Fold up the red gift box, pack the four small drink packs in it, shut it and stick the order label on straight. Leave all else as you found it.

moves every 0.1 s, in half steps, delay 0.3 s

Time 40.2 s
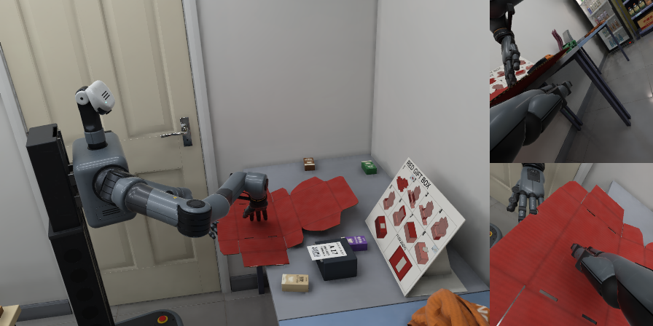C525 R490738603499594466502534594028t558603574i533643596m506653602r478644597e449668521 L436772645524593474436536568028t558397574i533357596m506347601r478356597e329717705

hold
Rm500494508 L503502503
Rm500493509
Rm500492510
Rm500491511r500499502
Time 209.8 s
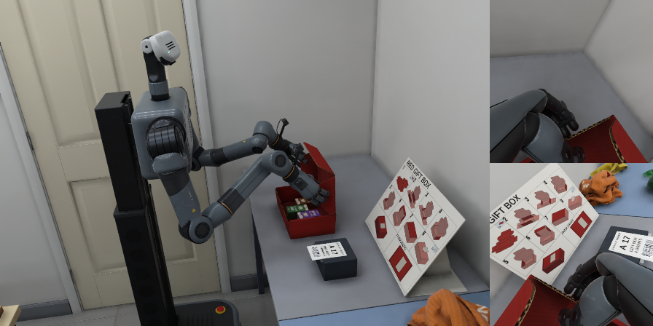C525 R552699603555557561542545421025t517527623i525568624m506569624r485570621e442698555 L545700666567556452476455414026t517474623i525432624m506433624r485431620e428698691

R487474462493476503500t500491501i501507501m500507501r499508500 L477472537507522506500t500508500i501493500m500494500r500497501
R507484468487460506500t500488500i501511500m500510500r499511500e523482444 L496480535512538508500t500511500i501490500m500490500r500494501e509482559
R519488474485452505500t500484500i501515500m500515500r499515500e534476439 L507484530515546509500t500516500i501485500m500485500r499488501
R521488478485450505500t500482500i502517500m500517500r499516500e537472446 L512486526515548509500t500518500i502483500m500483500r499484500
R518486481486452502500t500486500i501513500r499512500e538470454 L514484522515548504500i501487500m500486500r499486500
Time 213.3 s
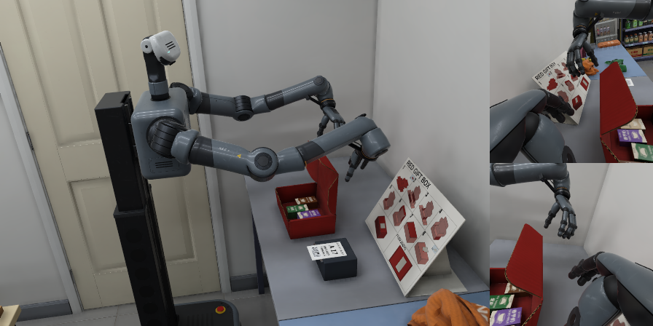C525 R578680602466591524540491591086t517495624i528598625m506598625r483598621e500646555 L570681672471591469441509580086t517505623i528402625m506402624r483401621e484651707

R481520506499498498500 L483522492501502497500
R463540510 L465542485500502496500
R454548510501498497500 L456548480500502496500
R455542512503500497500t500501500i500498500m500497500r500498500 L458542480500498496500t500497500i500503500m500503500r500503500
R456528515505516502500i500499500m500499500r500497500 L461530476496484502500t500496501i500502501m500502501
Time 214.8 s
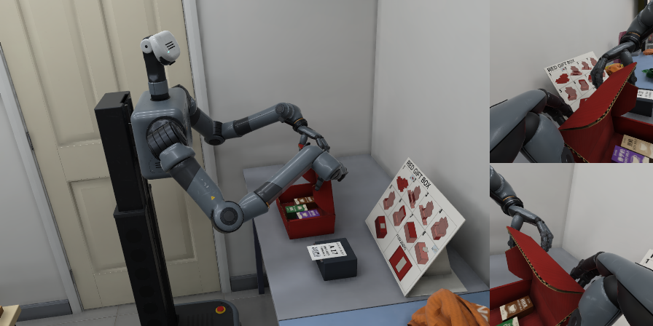C525 R556693610482586548572478566076t515497624i527590625m506589625r484589621e468681537 L550694660495586449415523548072t515499623i527410625m506411624r484412621e449682715

R457540493508486465500t500506500i500494500m500499500 L458540499499516463500
R464540494507484466500t500506500i500492500 L464540499501516464500i500504500m500501500
R468540493505484467500t500507500i500494501m500497500r500498500 L467540500502514466500i500503500m500501500
R469540494503484468500t500507500 L469538499501514469500t500499500i500501500m500500501
R473532493503486472500t500505500i500496500 L473536499503514472500t500501500i500499500m500499500r500499500
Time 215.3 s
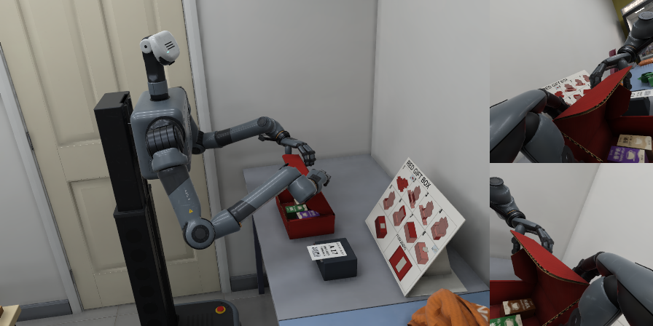C525 R543701608507581558556449566068t517505624i527589625m506589625r484586621e447690534 L538702659520581445431551551066t517494624i527411625m506411624r484415621e427689714

R480500480502492484500t501500500i500499500m500501500r500501500 L485524500502510484500
R486462469t501498500
R490432474t501497500i500503500m500503500r500502500
R493420485498500501500t500498500m500501500r500504500
R498428495489506505500
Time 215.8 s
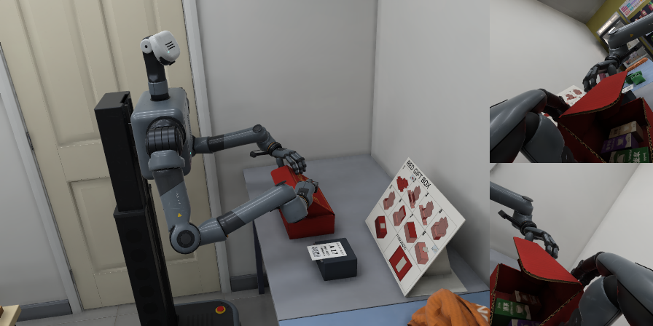C525 R536708605520576562532435569061t516508624i527585625m506587625r484584621e437692534 L531711659534575444453565559068t516495624i528410625m506411625r484415621e418692711

R500446500481516511500
R497470508472526517500t500499500
R496490515465534520500 Lt501499501
R495498522464540523500 Li500502501
R494502529468544526500e535516534 Lt501498501
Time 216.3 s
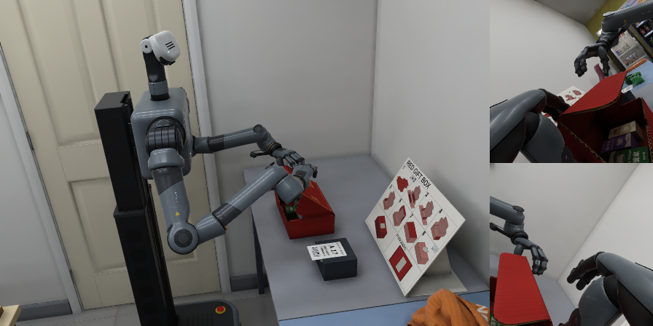C525 R535690601520581554539442572066t516506624i527588625m506589625r484589621e438687526 L531711659534575444453565560069t516495624i528410625m506410625r484415621e418692711

R490506535471550524500e542524554 Lt501498500i500503500
R488508541474552525500e550520561 Lt501500500i500501500m500501500r500499500
R486510546477554526500 Lt501497500i500503500m500502500r500501500
R485512549480556524500
R483514549482556523500
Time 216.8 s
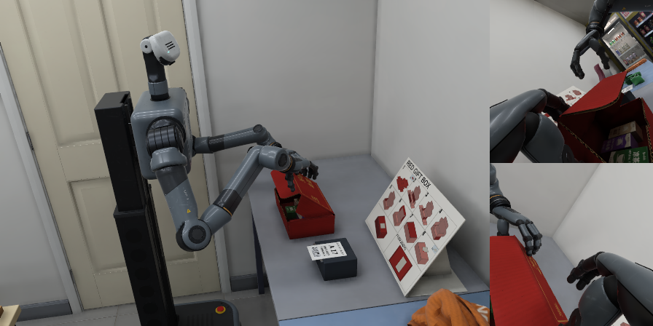C525 R533690606515597519575476562067t516505624i527588625m506589625r484589621e446688531 L531711659534576444453565560069t516495624i528410625m506410625r484415621e418692711

R482514548485554524500 Lt500497500m500502500r500501500
R488510532491534515500 Li500504500
Lt500497500r500501500
Lt500497500r500501500
Lt500498500
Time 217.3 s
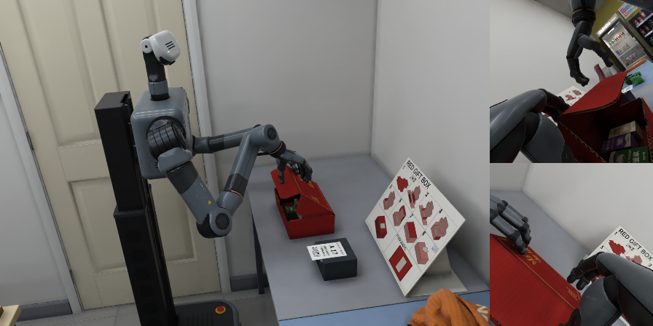C525 R528693618496600499599504516067t516505624i527588625m506589625r484589621e460691552 L531711659534575444453565560067t516495624i528410625m506413625r484415621e418691711

Lt501499500i500502500r500501500
Lt501500500
Li500501500m500499500
R500500500 Lt500501500
hold
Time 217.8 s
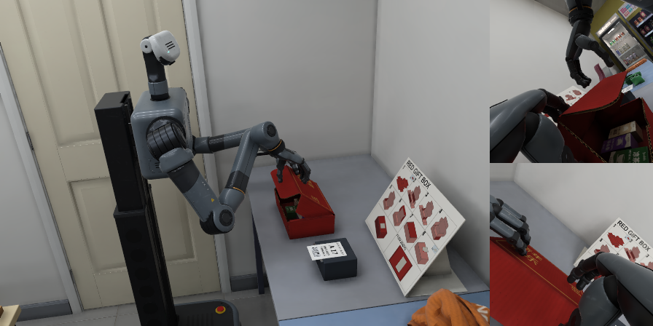C525 R527693619494600498599506512067t516505624i527588625m506589625r484589621e461691554 L531711659534575444453565560066t516495624i527411625m506414625r484417621e418691711

Li500501500
hold
Lt501500500
R497508499
R496532495
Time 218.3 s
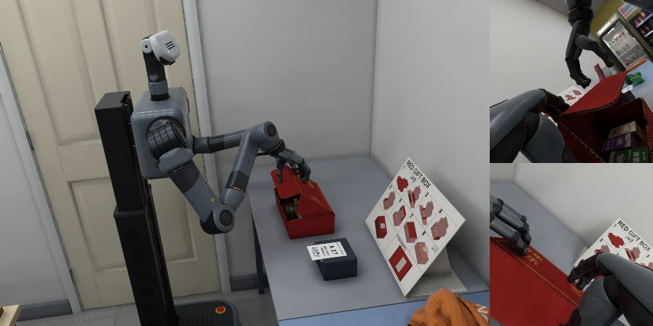C525 R527693619494600498599506512067t516505624i527588625m506589625r484589621e461691554 L531711659534576444453565560069t516497624i528410625m506413625r484417621e418691711

R495552494502500495500t500501500i500499500m500499500r500498500 Lt501500500
R495548494505500478500 L499500498
R493536494508500459500t500498500i500501500r500499500 L499494503i500501500
R492530497508500450500t500502500r500498500 L499474518t500499500i500499500
R493528499508500446500r500495500 L508456532t500499500m500499500r500499500
